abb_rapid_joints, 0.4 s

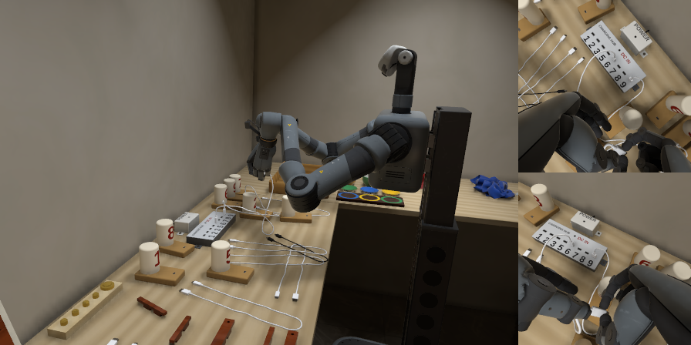R joints 49 23 -31 98 57 -106 59, 546 -6 183, -55 22 -81, 84 13 -53, 0, tips 15 33 109, 25 54 110, 6 45 63, -14 43 56. L joints 44 41 -33 121 66 -103 163, 536 42 219, 17 -77 -62, -4 -63 78, 30, tips 17 -23 124, 26 -70 124, 6 -70 124, -13 -40 67. Torso joints 696. Base. Camera 49 1438 607, 32 -91 -26, -94 -34 3
T_ROB_R: MoveAbsJ [49.2,22.5,-31.3,97.9,57.1,-106.4,58.9], vmax, fine, tool0;
T_ROB_R: g_MoveTo 0.0;
T_ROB_R: Set_thumb [15.2,33.3,108.8];
T_ROB_R: Set_index [24.5,53.8,109.7];
T_ROB_R: Set_middle [5.6,44.6,63.3];
T_ROB_R: Set_ring [-13.6,43.0,55.9];
T_ROB_L: MoveAbsJ [44.2,40.8,-32.6,121.4,66.5,-103.5,163.1], vmax, fine, tool0;
T_ROB_L: g_MoveTo 30.2;
T_ROB_L: Set_thumb [16.9,-23.1,123.9];
T_ROB_L: Set_index [25.6,-69.6,124.5];
T_ROB_L: Set_middle [5.6,-70.1,124.3];
T_ROB_L: Set_ring [-13.1,-40.3,67.3];
Set_torso [695.8];
Set_base [0.0,0.0,0.0];

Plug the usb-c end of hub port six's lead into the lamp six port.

T_ROB_R: MoveAbsJ [49.2,22.5,-31.3,97.8,57.2,-106.4,58.9], vmax, fine, tool0;
T_ROB_R: Set_thumb [18.0,41.0,105.2];
T_ROB_R: Set_index [23.5,47.4,106.0];
T_ROB_R: Set_middle [5.6,44.6,63.7];
T_ROB_R: Set_ring [-13.5,43.1,56.3];
T_ROB_L: MoveAbsJ [44.8,40.0,-33.2,120.1,66.7,-103.7,163.8], vmax, fine, tool0;
T_ROB_L: g_MoveTo 29.2;
T_ROB_L: Set_thumb [16.7,-23.5,123.5];
T_ROB_L: Set_index [25.6,-68.6,124.5];
T_ROB_L: Set_middle [5.6,-69.0,124.4];
T_ROB_L: Set_ring [-13.1,-40.3,66.7];
Set_base [-0.1,0.0,0.0];
